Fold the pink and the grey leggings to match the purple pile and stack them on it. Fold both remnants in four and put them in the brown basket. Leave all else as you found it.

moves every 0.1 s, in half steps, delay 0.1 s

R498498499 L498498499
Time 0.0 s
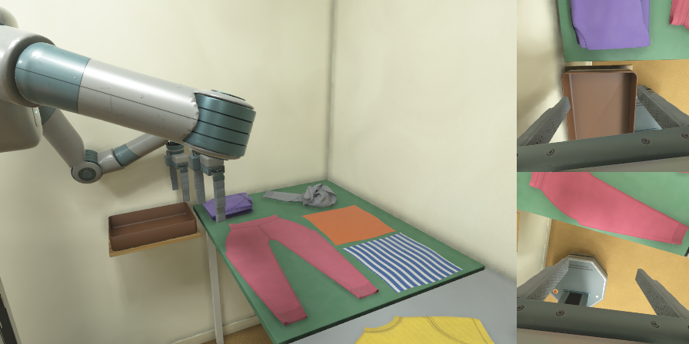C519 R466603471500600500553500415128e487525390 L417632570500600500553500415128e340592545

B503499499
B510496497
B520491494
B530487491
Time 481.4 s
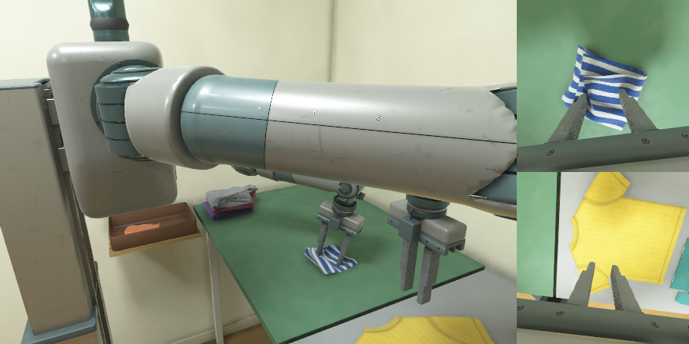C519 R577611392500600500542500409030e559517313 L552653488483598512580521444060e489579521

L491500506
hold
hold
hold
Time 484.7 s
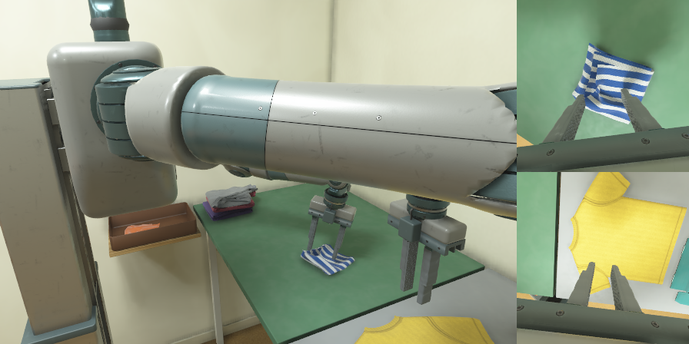C519 R577611392500600500542500409030e559517313 L547647489485599507590517459067e484581526

L532462476496540492500
L536470474496542492490
L536480474493542493500
L532488476493540493492
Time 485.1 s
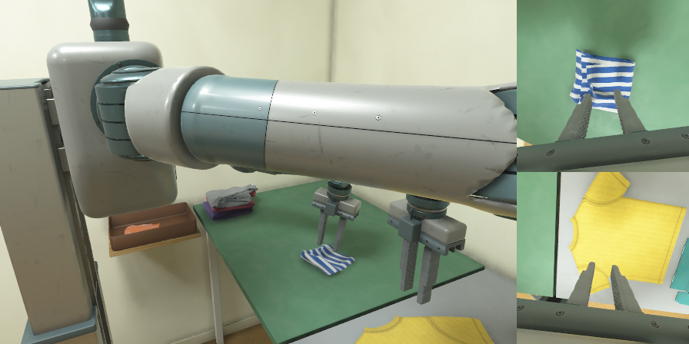C519 R577611392500600500542500409030e559517313 L552641485490599507580512441042e488577525

L528494478493538493500
L525496481493536493496
L520496485495530494500
L514498488496524495500
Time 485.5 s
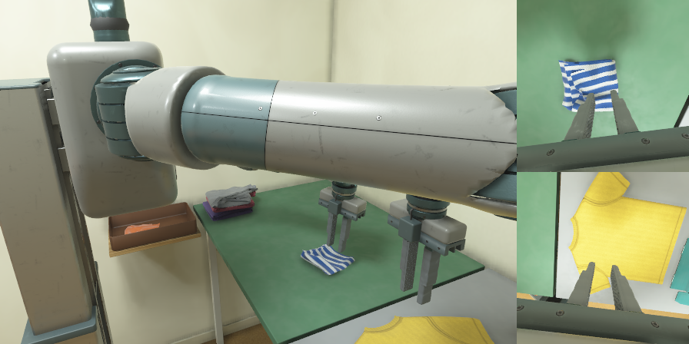C519 R577611392500600500542500409030e559517313 L557640481495600505567507426030e490576525

L507498493
hold
hold
hold
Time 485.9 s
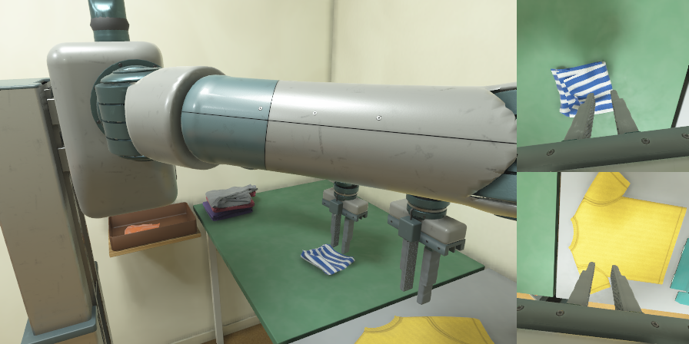C519 R577611392500600500542500409030e559517313 L559640480497600504560505420030e490575524

hold
L497506500
L498514499500498500500
L498528499500496500500
L500538497500494500503e501510488
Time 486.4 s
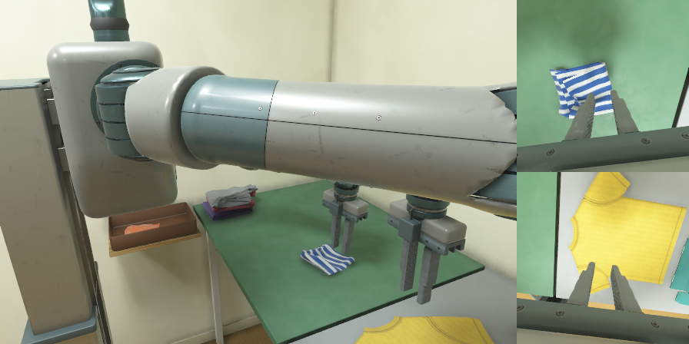C519 R577611392500600500542500409030e559517313 L559642480497600505561506421030e490576524

L500542497498494499500
L500540497498494499500
L498532499
L498524499
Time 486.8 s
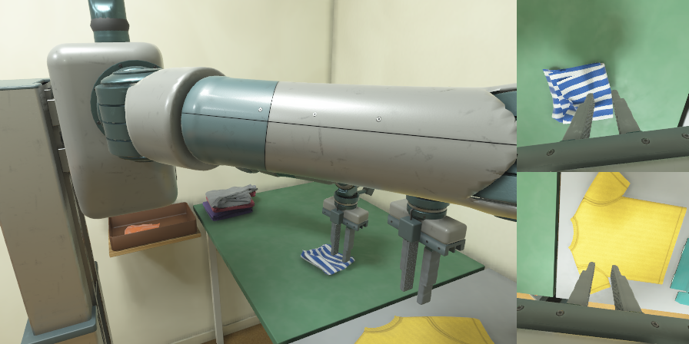C519 R577611392500600500542500409030e559517313 L559649480497600504563505423033e489578522

L499514502500498500500
L499508502
hold
hold
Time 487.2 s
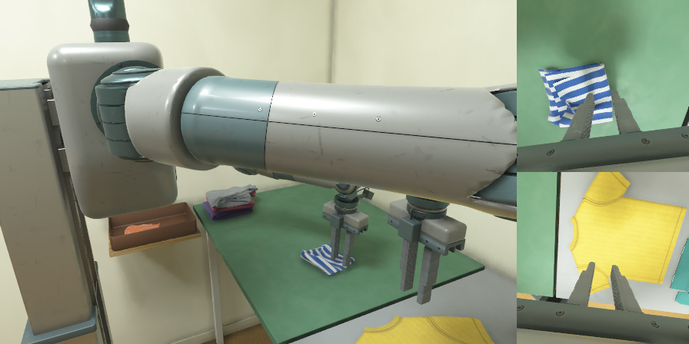C519 R577611392500600500542500409030e559517313 L560651480496600504564505423033e489579522

L497498500
hold
L497500500
L497510500
L497522500
L497522500
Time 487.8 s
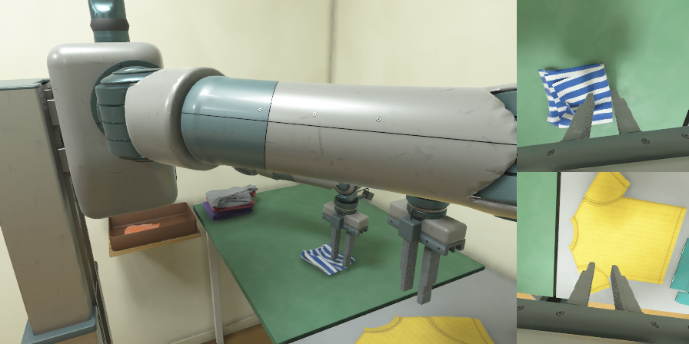C519 R577611392500600500542500409030e559517313 L560652479496600504564505423033e489579521

L497518500
L497510500
L497506500
L497504500
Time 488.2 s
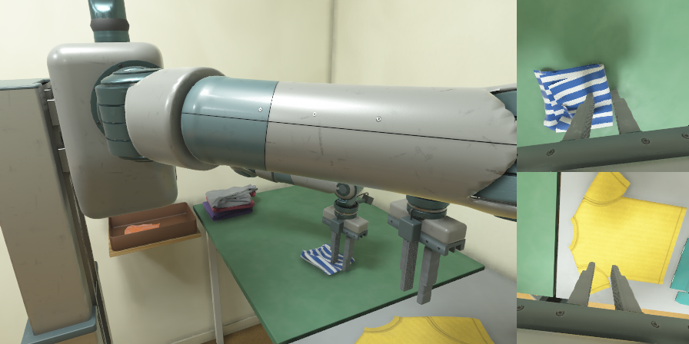C519 R577611392500600500542500409030e559517313 L559655480496600504564505423033e489580520

L497504500
L497504500
L499504502501500498497
L499502502501500498509
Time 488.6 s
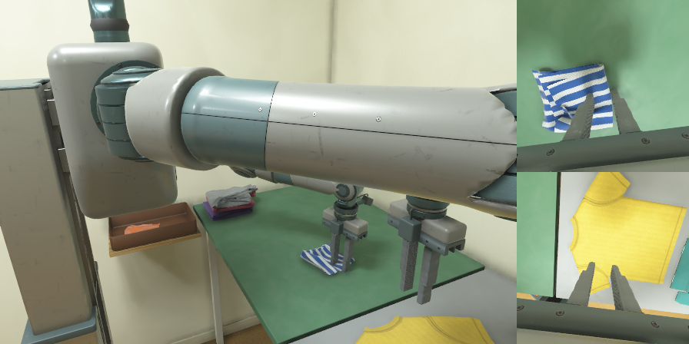C519 R577611392500600500542500409030e559517313 L559656480497600504564505423031e488581520

hold
hold
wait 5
L496502502498498499500
hold
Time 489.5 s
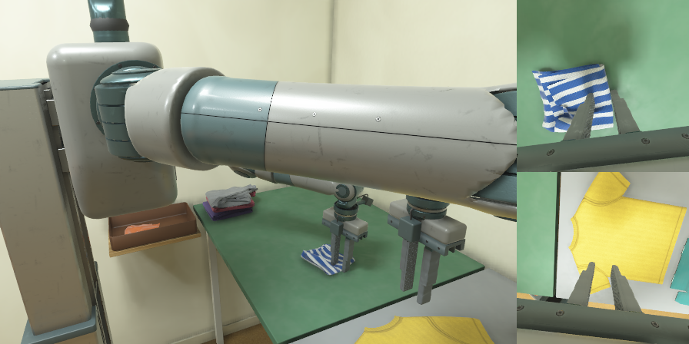C519 R577611392500600500542500409030e559517313 L560656480497600504564505423032e488581520

hold
L496502502499500502497
L495502504
L495502504502500501496
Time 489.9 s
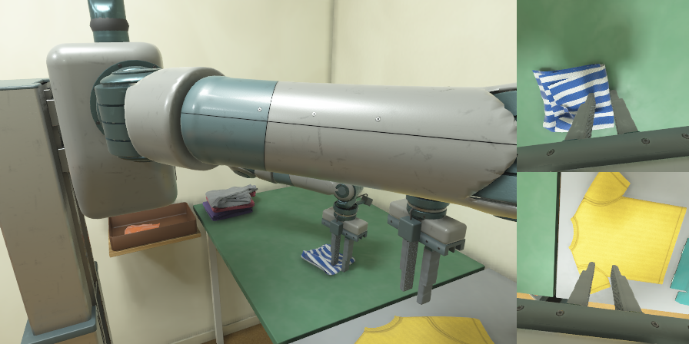C519 R577611392500600500542500409030e559517313 L559656480497600504565505424029e488581520

L494504505502500501500
L494502505502500501496
L493502507502500501500
L493502507502500501496
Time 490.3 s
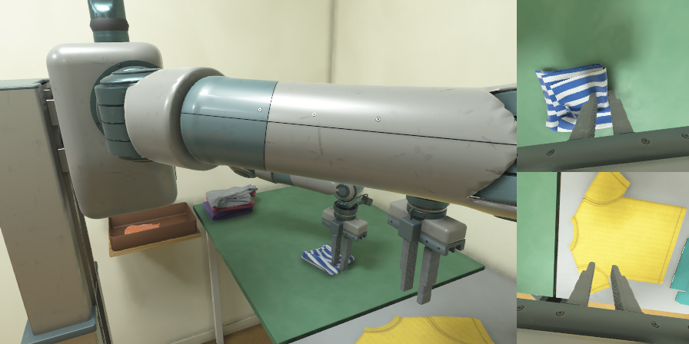C519 R577611392500600500542500409030e559517313 L559656480496600505564506424022e488581520

L493502507
L493502507502500501496
L491502509503500502500
L491502509503500502493
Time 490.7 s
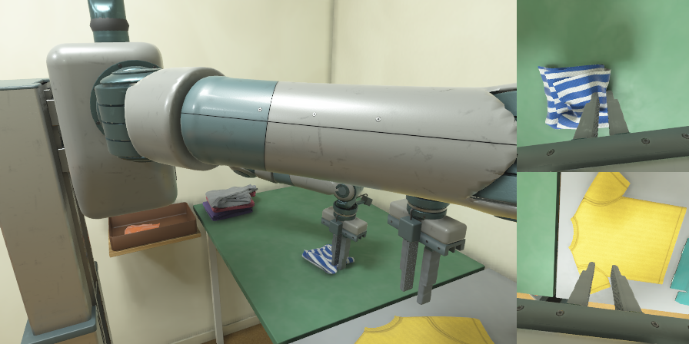C519 R577611392500600500542500409030e559517313 L558656481495600506564507424014e488581520

L491502509502500501493
hold
L493502507
hold
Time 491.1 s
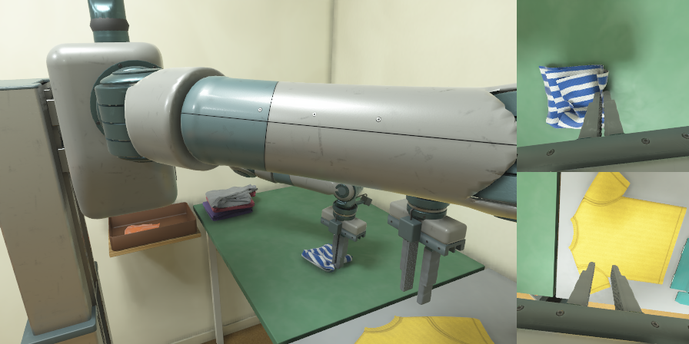C519 R577611392500600500542500409030e559517313 L558656482495600506564508424005e488581521

hold
hold
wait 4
L495494504
L494484505
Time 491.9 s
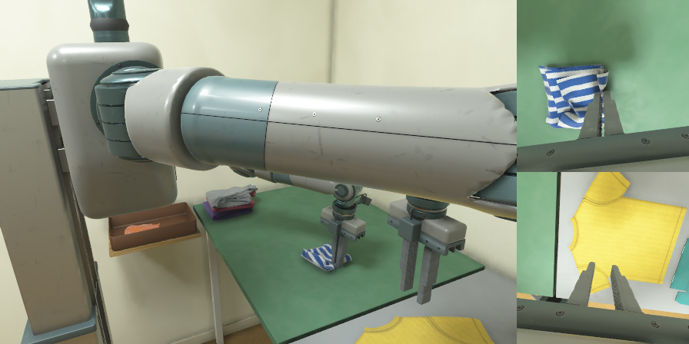C519 R577611392500600500542500409030e559517313 L558656482495600506564508424005e488581521

L493470507502500501495
L491456509
L490450510
L486448512
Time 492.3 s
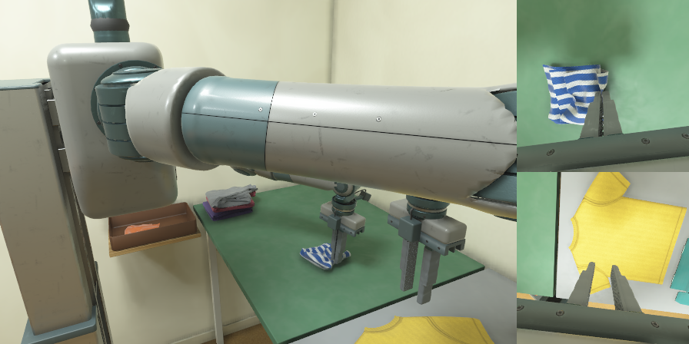C519 R577611392500600500542500409030e559517313 L557650483495600507564509424003e488579523

L484448516
L482450519
L481454523
L480458522499500502500
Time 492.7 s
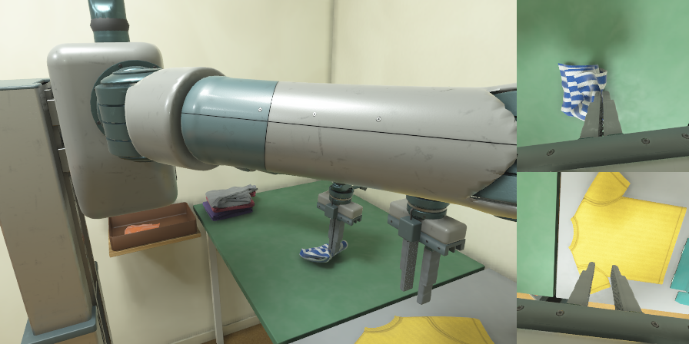C519 R577611392500600500542500409030e559517313 L555643486495600507564509424003e487577527

L481466521
L483474517
L489484512
hold
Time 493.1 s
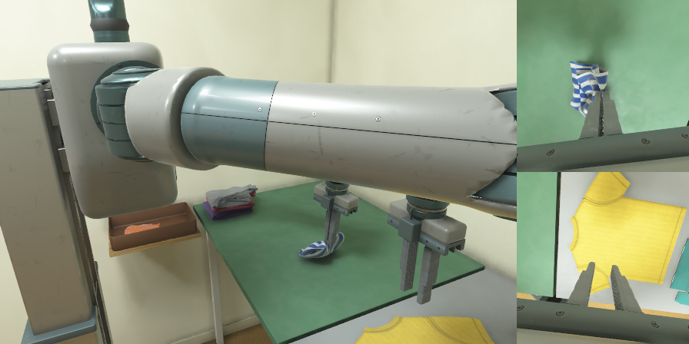C519 R577611392500600500542500409030e559517313 L552638488494600507564509424003e485576531

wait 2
L497498500
hold
L496496502
L493490507
L486480512
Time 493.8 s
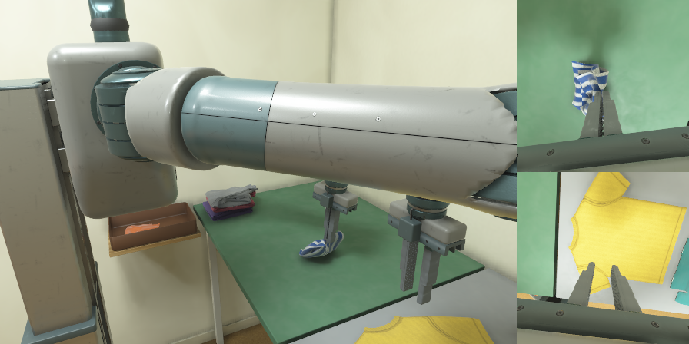C519 R577611392500600500542500409030e559517313 L552638489494600507564509424003e485575531

L481466521500500497500e489482529
L477454526498500496500e489468544
L480444525496500495500e490454552
R497498500 L482440522493500495500e491456548
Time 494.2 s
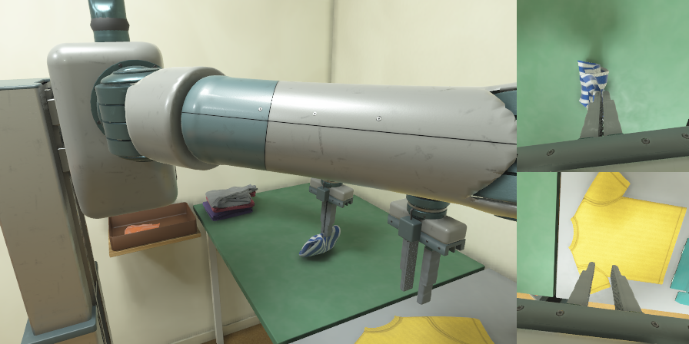C519 R577611392500600500542500409030e559517313 L549632492496600506564507424003e483572537

L487440515492500494500e490464539
L489442512492500494500
L493450507492500494500
L494460505493500495500
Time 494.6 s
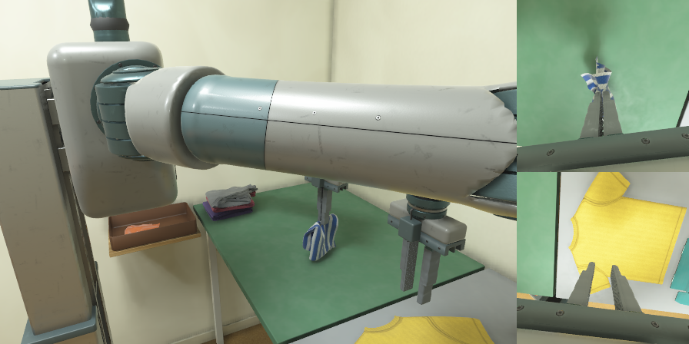C519 R577611392500600500542500409030e559517313 L548623494499600502564502424003e481567543

L496474502
hold
hold
hold
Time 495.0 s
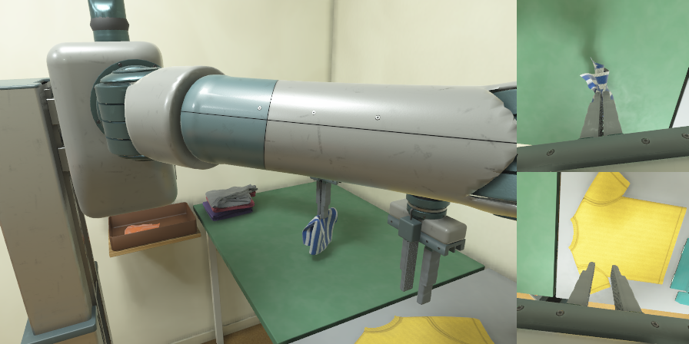C519 R577611392500600500542500409030e559517313 L548620494500600500564500424003e480566544

hold
hold
hold
R497496500 L497496500
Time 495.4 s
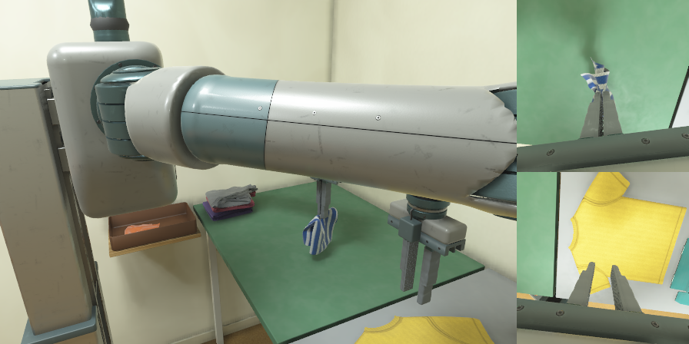C519 R577611392500600500542500409030e559517313 L548620494500600500564500424003e480566544

R497488500e502494504 L497490500e500492500
R497474500e502480504 L499474502e500476500
R497456500e502460504 L499456502e500458500
R497438500e502446504 L497438500e503444500
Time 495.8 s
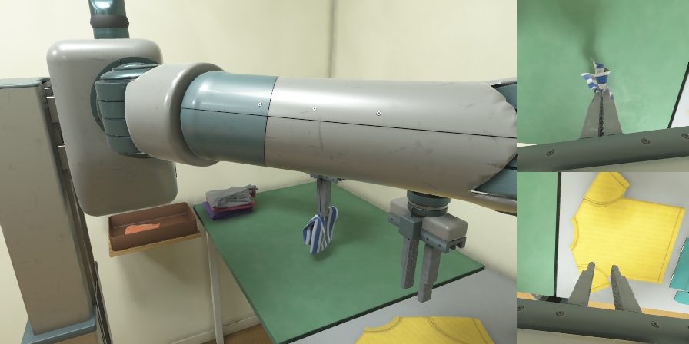C519 R577608392500600500542500409030e559514313 L548617494500600500564500423003e480563545

R497428500e502438504 L496428502e504438501
R496430502e502440504 L497432500e503440500
R496434502e502442504 L497436500e503440500
R497438500e502444504 L497440500e501442498
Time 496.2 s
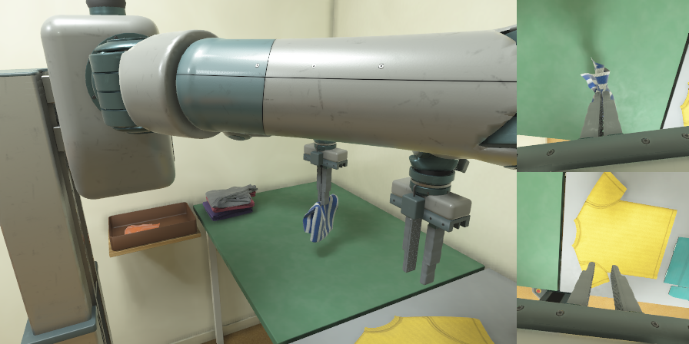C519 R577598392500600500542500409030e559504313 L548607495500600500564500424003e481553545

R497440500e502442504 L497440500e501442498
R497442500e504444505 L497442500e501442498
R497448500e503446507 L497448500e500444497
R496460502e504454508 L497460500e500454497
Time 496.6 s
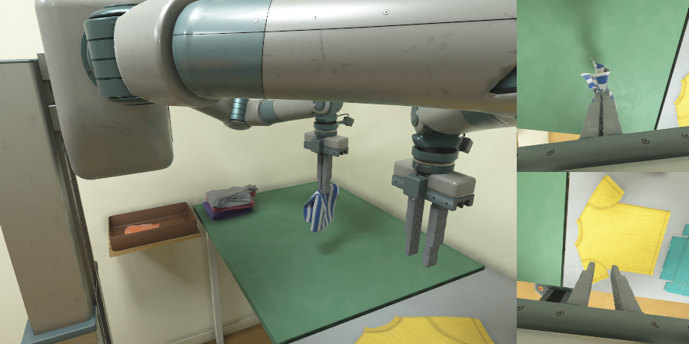C519 R577589392500600500542500409030e559496313 L548598494500600500564500424003e481544545

hold
hold
hold
hold
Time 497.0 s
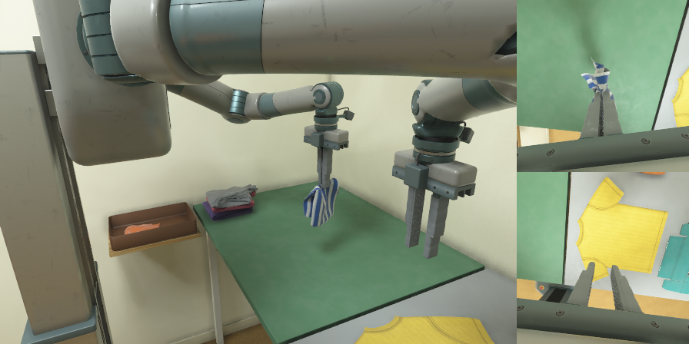C519 R577587392500600500542500409030e559492313 L548595494500600500564500423003e480541545

hold
R497496500
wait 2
B500500501
B500500507
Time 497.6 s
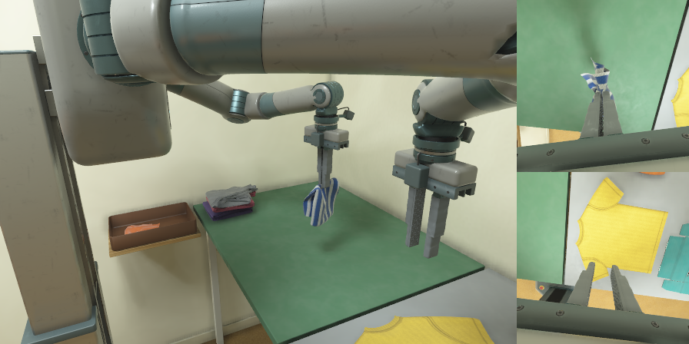C519 R577586392500600500542500409030e559492313 L548595495500600500564500424003e480541545

B500500516
B500500527
B500500536
B500500545
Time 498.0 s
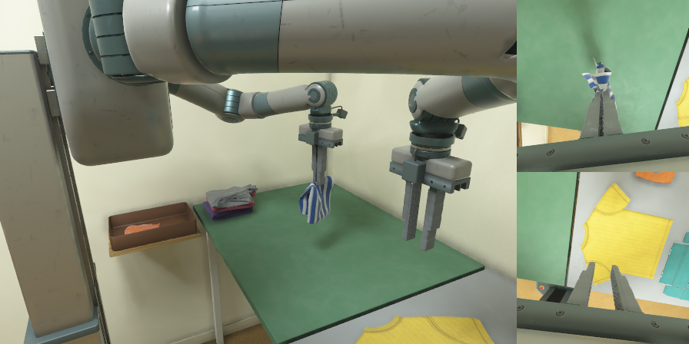C519 R578586403500600500549500413030e566492323 L542595503500600501570501428003e471541548

B500500553
B500500561
L496498499 B500500567
B500500573
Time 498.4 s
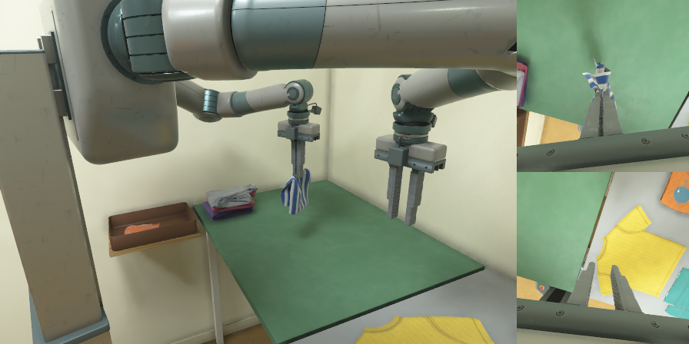C519 R578586429500600500563500422030e579492348 L525595522500600500581500441003e447541554

B500500578
B500500581
B501500583
B501500584
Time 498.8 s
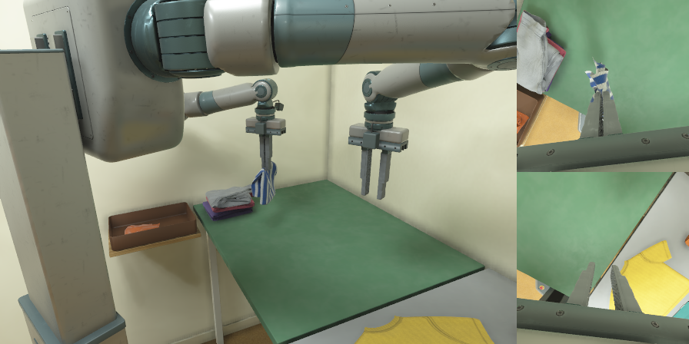C519 R570586464500600500579500439030e590492386 L497595542500600500592500461003e414541556

B500500584
B500501582
B500501580
B500500576
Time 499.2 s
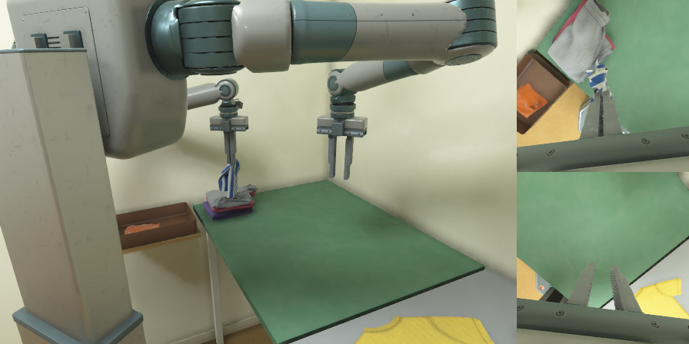C519 R553586498500600500592500460030e592492427 L464595556500600500599500485003e380541549

B500500570
B500500564
B500500557
B500500550
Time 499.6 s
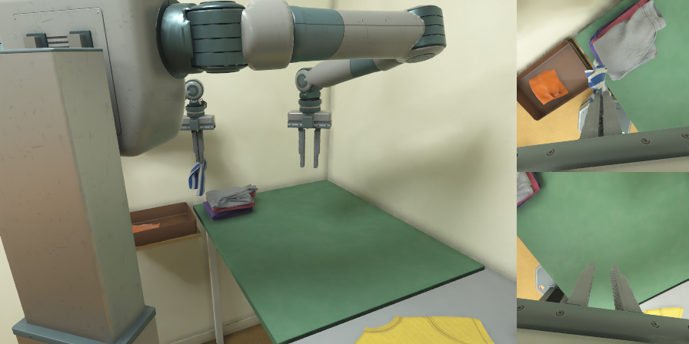C519 R535586521500600500598500478030e586492458 L436595561500600500600500504003e355541538

B500500541
B500500532
B500500522
B500500512
